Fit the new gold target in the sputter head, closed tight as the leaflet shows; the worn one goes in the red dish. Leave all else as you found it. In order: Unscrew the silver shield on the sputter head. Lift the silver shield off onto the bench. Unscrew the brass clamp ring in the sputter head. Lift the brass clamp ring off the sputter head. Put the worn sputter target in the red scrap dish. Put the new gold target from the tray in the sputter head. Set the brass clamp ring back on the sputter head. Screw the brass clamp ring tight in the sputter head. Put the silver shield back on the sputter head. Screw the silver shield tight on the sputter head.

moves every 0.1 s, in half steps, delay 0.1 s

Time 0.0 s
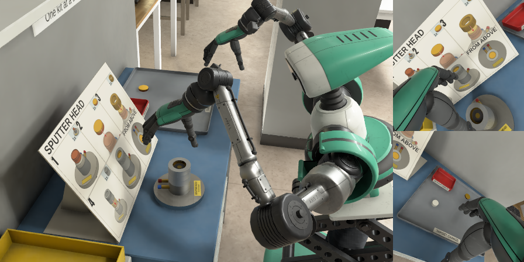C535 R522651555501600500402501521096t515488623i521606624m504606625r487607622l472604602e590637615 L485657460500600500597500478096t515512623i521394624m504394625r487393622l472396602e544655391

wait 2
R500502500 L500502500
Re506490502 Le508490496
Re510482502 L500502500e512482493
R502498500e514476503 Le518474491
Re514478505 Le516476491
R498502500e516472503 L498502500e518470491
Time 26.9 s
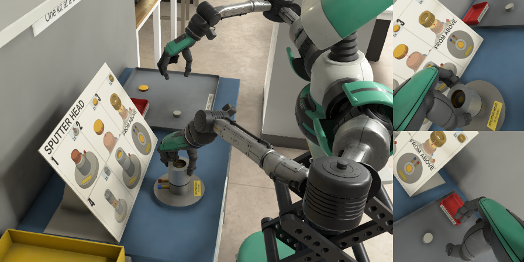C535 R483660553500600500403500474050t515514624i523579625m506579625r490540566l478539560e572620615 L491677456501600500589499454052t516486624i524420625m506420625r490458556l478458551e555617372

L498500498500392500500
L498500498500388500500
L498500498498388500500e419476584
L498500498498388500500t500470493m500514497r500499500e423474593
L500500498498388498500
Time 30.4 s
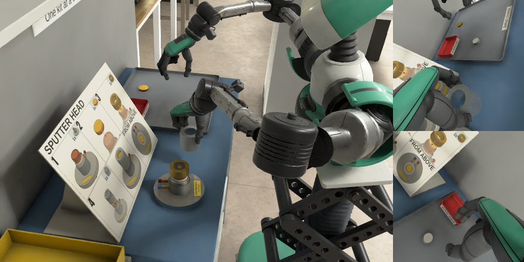C535 R483660553500600500403500474050t515514624i523579625m506579625r490540566l478539560e572620615 L498679489500600499558499419052t515487625i524420626m506420625r490457556l478458551e537608391

L502572502
L500548500
L498526498
L500512498
L502504500
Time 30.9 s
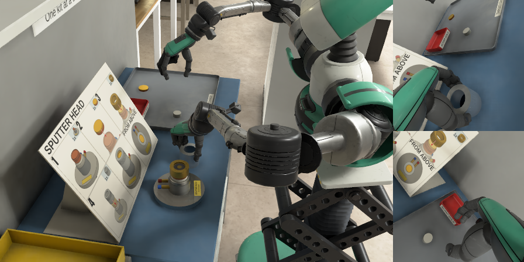C535 R483660553500600500403500474050t515514624i523579625m506579625r490540566l478539560e572620615 L498690489500600500558500419052t515487624i524420625m506420625r490457556l478458551e534613392

hold
hold
L500500500
hold
L500500500
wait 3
Lt503470493
hold
Lt502478496i498510499m500510498
L500502500500502500500t500494500i499503500m500503500
L502502500500506500500t500501500i500499500m500499500
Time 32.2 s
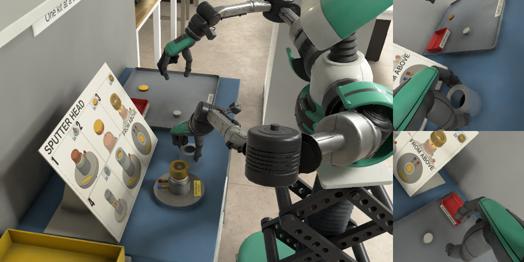C535 R483660553500600500403500474050t515514624i523579625m506579625r490540566l478539560e572620615 L498690489500600500557500418054t515488625i523419626m506420626r490457556l478458551e534613392

L502502500500508500500t500501500i500499500m500499500
L502496498500508500500t500501500i500498500m500498500
L500476500500514500500t500502500i500498500m500498500
L500450500500522500500t500503500i500496500m500496500
L500424498500532500500i500498500m500498500
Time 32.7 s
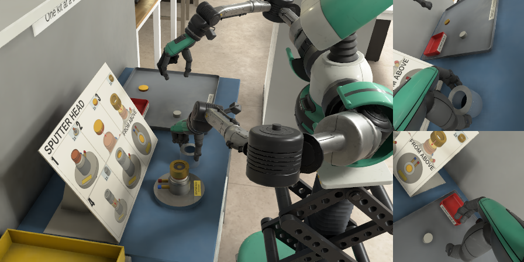C535 R483660553500600500403500474050t515514624i523579625m506579625r490540566l478539560e572620615 L498684489500600499546500411061t515491625i524415626m506415626r490457556l478458551e536612391

L498412492500546500500t500502500i501500500m501500500r500501502l500501501
L496424480500564498500t501500500i500501500m500501500r500503503l501502503e504534483
L493444467500578498500t500499500m500501500r500502506l501502506e494550491
L491470453502588498500r500501505l500500504e488544503
L488486447502594498500t500498500l500500502
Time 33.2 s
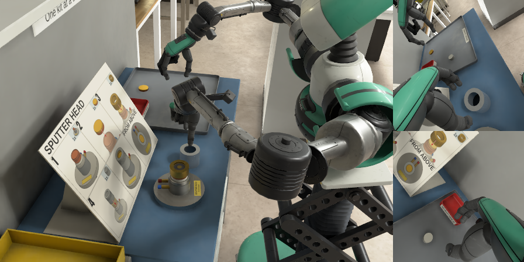C535 R483660553500600500403500474050t515514624i523579625m506579625r490540566l478539560e572620615 L496669483499600500492500400061t515492625i524416626m506416626r490459562l478460556e536618388

L487496443500598498500r500500502l500500502
L489502443500598498500r500500502
L487502443498598498500r500500502e469508546
L487502443498598498500r500500502l501500501e469494552
L487500443498598498500r500500502e471488554
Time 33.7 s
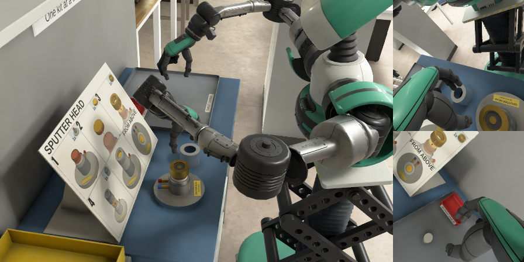C535 R483660553500600500403500474050t515514624i523579625m506579625r490540566l478539560e572620615 L493669468500600501419500441059t515490625i524416626m506416626r490460565l478460558e529622398

L487500443498598498500e475492551
L488500447496588501500l500501501e486486536
L490500455496576501500e492470528
L493500471496550501500e496470519
hold
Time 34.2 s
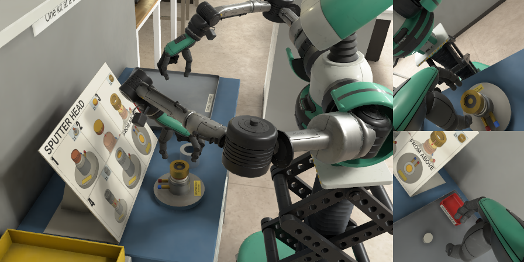C535 R483660553500600500403500474050t515514624i523579625m506579625r490540566l478539560e572620615 L491669457500600501400500507059t515490625i524416626m506416626r490460566l478461559e526617406

L501500496
hold
L500502498t500499500i500501500m500501500
L500518500t500497500m500502500e500496502
L500536500t500499500m500501500e499496504
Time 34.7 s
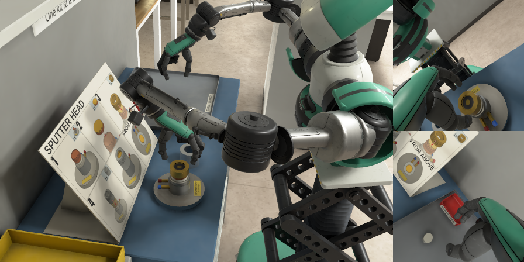C535 R483660553500600500403500474050t515514624i523579625m506579625r490540566l478539560e572620615 L491670456500600500400500509058t515489625i524416626m506417626r490460566l478461559e525616406

L500542500i500501500e500500502
L500536500t500499500m500502500
L502524500t500493500i500507500m500508500
L502512500t500490500i500511500m500511500
Lt500494499i500503499m500503499r500500499
